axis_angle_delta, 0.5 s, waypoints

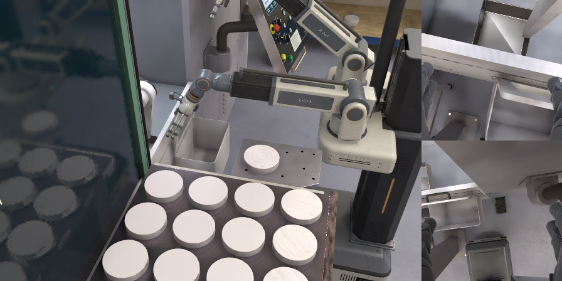R 638 -170 1220, 36 0 -93, -9 -99 -4, 126, tips 0 -75 146, 12 74 147, -12 74 147. L 717 253 915, 52 10 -85, 18 -98 0, 126, tips 0 75 145, 12 -74 147, -12 -74 147. Camera 186 1605 2043, 21 -73 -65, -97 -26 -2

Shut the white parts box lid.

right position: 0.0 0.0 0.0
left position: -3.2 -0.1 -3.0; rotation: -0.09 0.99 -0.07 1.6; thumb: 0.0 0.1 0.1; index: 0.0 0.0 0.0; middle: 0.0 0.1 0.1
